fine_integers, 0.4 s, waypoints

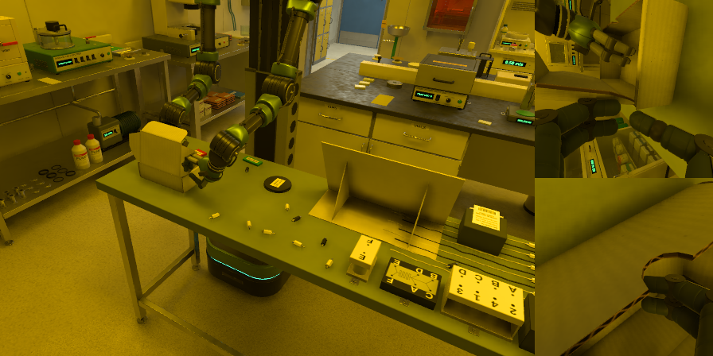R 497 -101 863, 36 40 -84, 18 85 49, 30, tips 0 -23 127, 12 24 131, -12 24 130. L 559 40 947, -7 -91 -41, 3 41 -91, 9, tips 0 14 130, 12 -12 130, -12 -12 131. Base. Camera 1392 811 1608, -75 -41 -52, -50 87 4
49726,-10095,86313,3816,27163,6689,3001,0,-2295,12693,1151,2409,13079,-1151,2421,13037,55934,4039,94716,-959,-26051,16804,902,0,1404,12951,1151,-1168,12986,-1151,-1249,13067,0,0,0

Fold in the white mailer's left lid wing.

49227,-10183,84764,3917,27216,6964,5587,0,-5004,13497,1152,2338,13024,-1152,2365,13043,53471,923,96227,3118,-27240,17757,902,0,1429,12963,1152,-1297,13083,-1152,-1257,13084,-3,11,6
